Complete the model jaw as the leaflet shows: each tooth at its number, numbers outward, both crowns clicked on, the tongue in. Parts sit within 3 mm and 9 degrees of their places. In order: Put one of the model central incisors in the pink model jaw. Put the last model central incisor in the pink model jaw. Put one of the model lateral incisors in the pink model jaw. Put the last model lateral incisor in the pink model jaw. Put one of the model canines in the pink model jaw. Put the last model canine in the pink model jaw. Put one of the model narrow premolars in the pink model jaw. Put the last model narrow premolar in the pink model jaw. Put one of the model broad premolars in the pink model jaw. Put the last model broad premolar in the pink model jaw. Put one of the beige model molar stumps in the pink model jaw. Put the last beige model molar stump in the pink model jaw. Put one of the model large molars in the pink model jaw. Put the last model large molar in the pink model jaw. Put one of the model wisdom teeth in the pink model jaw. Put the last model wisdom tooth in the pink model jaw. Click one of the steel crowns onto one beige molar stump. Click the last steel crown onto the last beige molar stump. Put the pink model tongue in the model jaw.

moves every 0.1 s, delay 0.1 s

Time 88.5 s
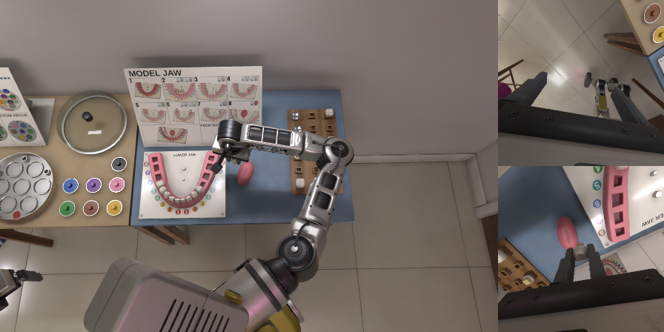C572 R483781343501600500405501530022e555736331 L351745247500600500580500560110e375686179

R446502471500507501500
R456504476500505500500
R468505483500504500500
R483505491
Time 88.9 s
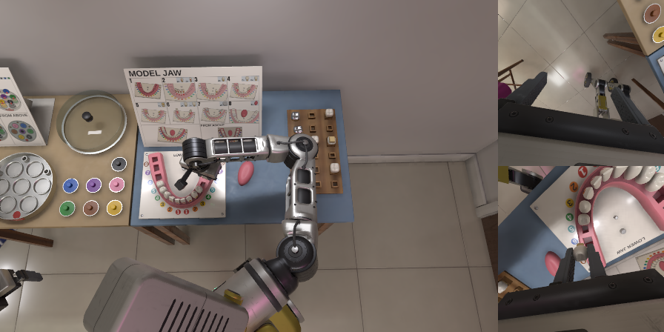C572 R461782332501600500408501539022e533741336 L351745247500600500580500560110e375686179

R494504497500501501500
hold
hold
hold
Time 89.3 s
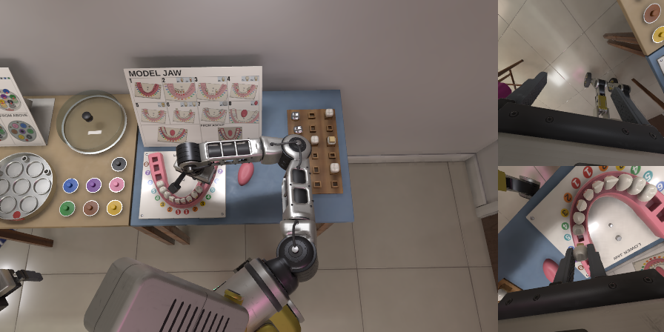C572 R458784331500600500409500541022e529742336 L351745247500600500580500560110e375686179

R501508500
R501516500
R500520500
R500518500
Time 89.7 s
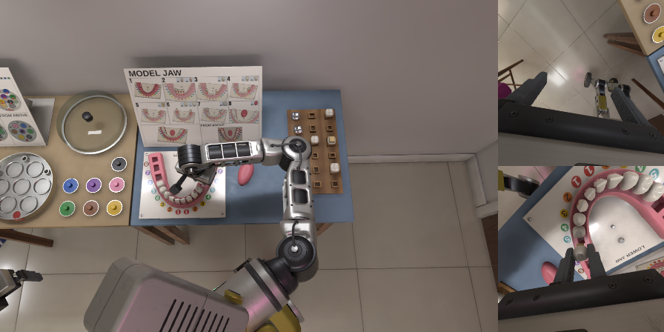C572 R458788331500600500409500541022e530744335 L351745247500600500580500560110e375686179

R500517500
R500515500
R500513500
R500510500
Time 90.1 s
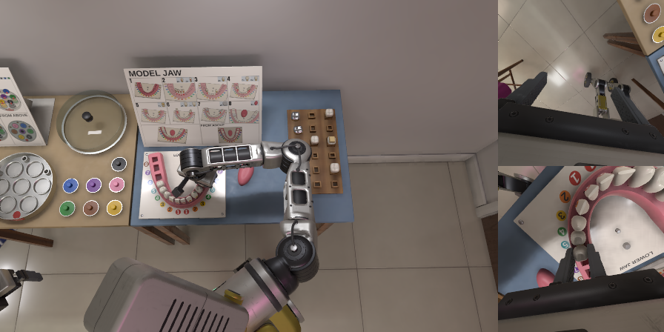C572 R458796331500600500409500541022e530747334 L351745247500600500580500560110e375686179

R500506500
hold
hold
R500501500500500500510
R500501500500500500508
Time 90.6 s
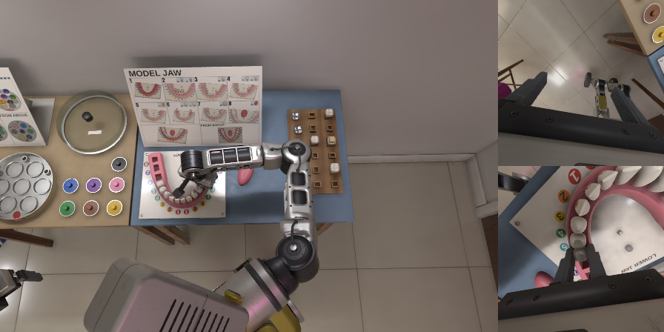C572 R458797331500600501409500541022e530748334 L351745247500600500580500560110e375686179

hold
hold
R500495500
R500488500
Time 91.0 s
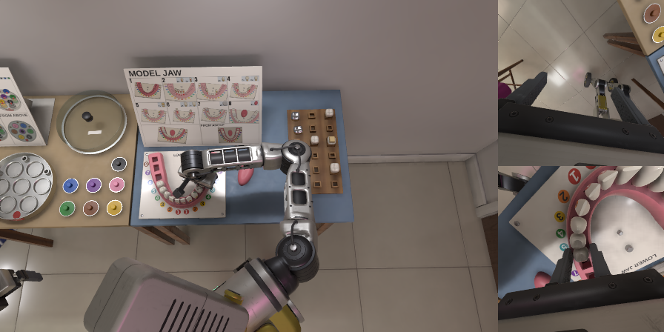C572 R458798331500600501409500541030e530748334 L351745247500600500580500560110e375686179

R503480501
R507475503500499500500
R519479507499498500503
R535490512499496500500
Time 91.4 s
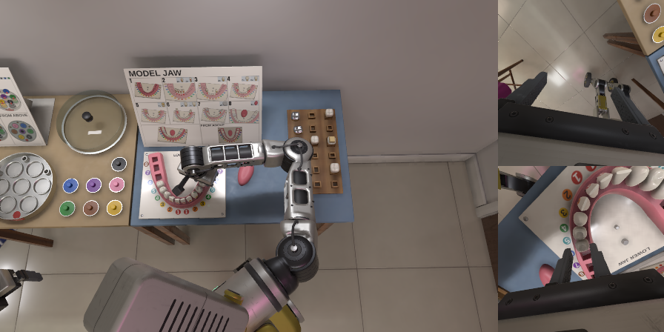C572 R460790331500600501408499540030e531745335 L351745247500600500580500560110e375686179

R548497517500495500500
R556500519500494500500
R559500520500493499500
R559500521500493499500
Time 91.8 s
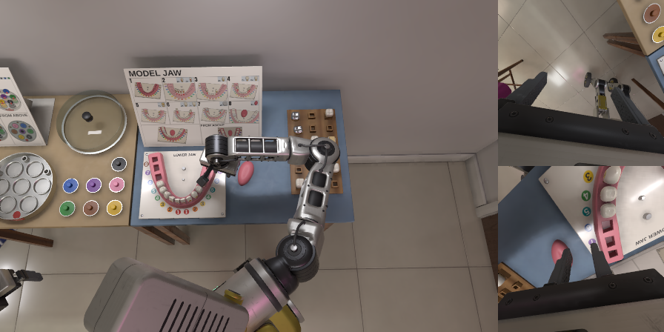C572 R479787338499600500406499534033e551740332 L351745247500600500580500560110e375686179

R559500521500494500500
R560500521500494500500
R559500521500494500500
R559500521500493500500
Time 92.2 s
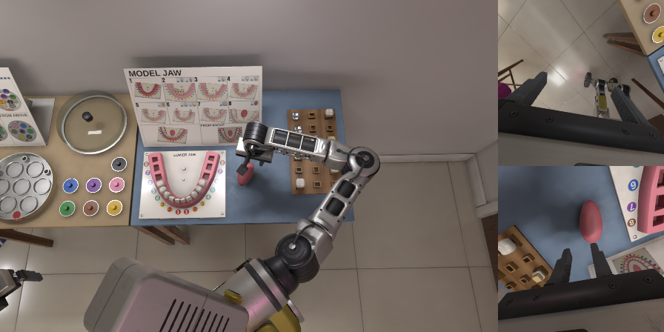C572 R506787347500600500403500524033e573732320 L351745247500600500580500560110e375686179

R559500521500493499500
R560500521500494499500
R560500521500494500500
R559500521500493500500e513488481
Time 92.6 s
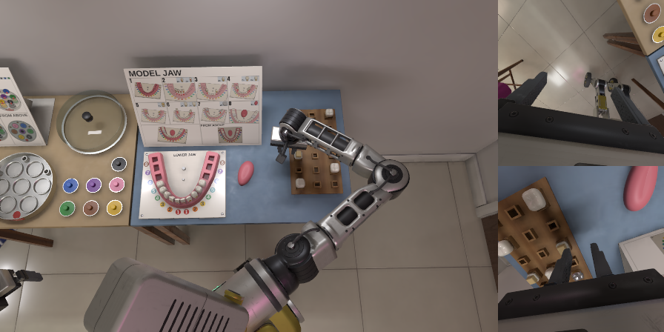C572 R532787356500600500401500515033e585722308 L351745247500600500580500560110e375686179

R559501521500493500500e509494486
R558502521500493500500
R551506518500494499500
R539513513501496499500
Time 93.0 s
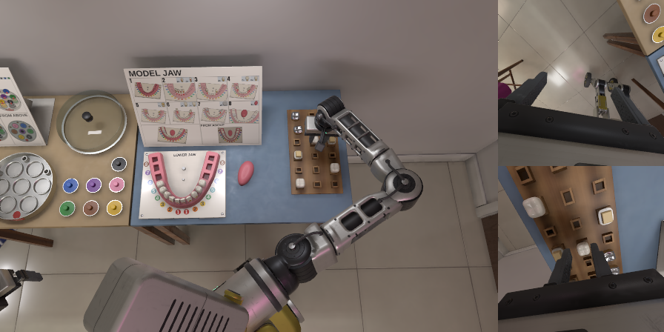C572 R558788365499600500400499505033e589718301 L351745247500600500580500560110e375685179

R524515508501497499500
R511512504
R502508501
R499504500500500500500
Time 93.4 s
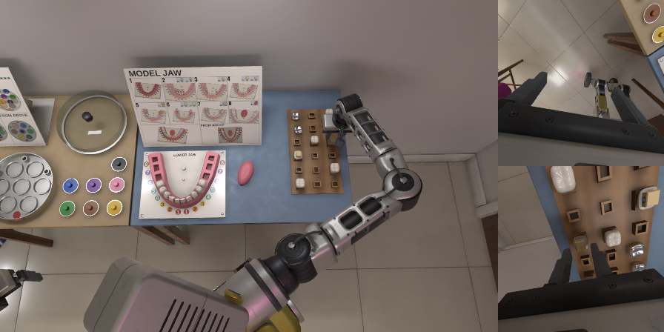C572 R570793369500600500400500500033e589718302 L351745247500600500580500560110e375685179

hold
hold
hold
R500506500
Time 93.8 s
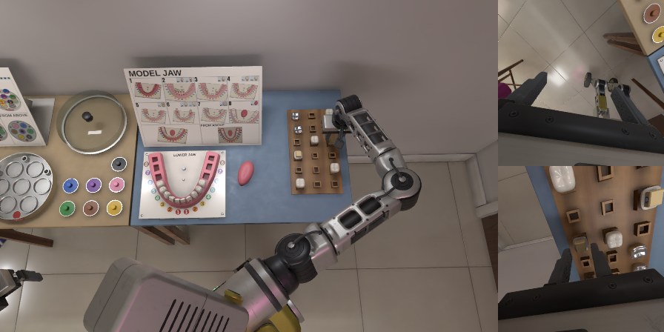C572 R570794369500600500400500500033e589718302 L351745247500600500580500560110e375685179

R500512501
R500513501
R500510500
R500505499
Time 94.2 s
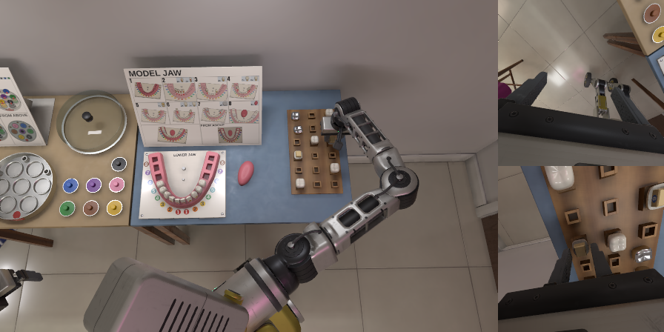C572 R570798369500600500400500500033e588719303 L351745247500600500580500560110e375685179

hold
hold
R500500500500500500467
hold
hold
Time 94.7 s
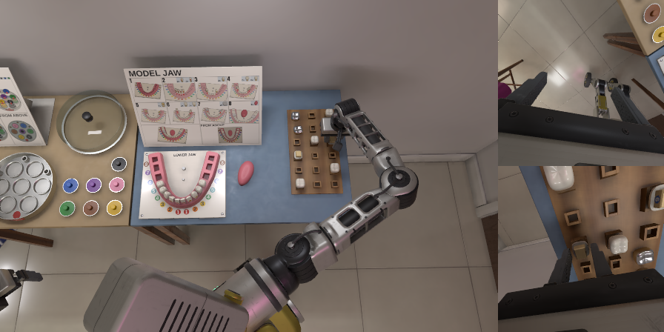C572 R570799369500600500400500500021e588719304 L351745247500600500580500560110e375685179

hold
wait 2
R500492500
R499481500500499500500
R493467498500495500500
